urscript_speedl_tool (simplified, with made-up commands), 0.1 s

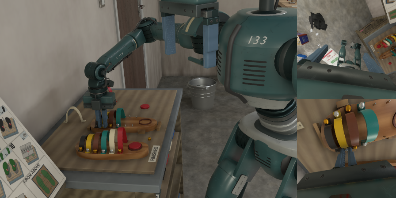R -213 554 1137, 0 100 0, 98 0 -18, 10. L 62 162 602, 0 100 0, -50 0 87, 110. Base. Camera 605, -3 38 93, 100 7 0

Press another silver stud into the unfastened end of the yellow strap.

right: speedl(in_tool([0.001, 0.000, -0.010, -0.02, -0.02, 0.00]), a=5)
right: rq_move(255)
left: speedl(in_tool([0.000, 0.000, 0.000, 0.00, 0.00, 0.00]), a=5)
left: rq_move(0)
set_base([0.000, 0.000, 0.00])
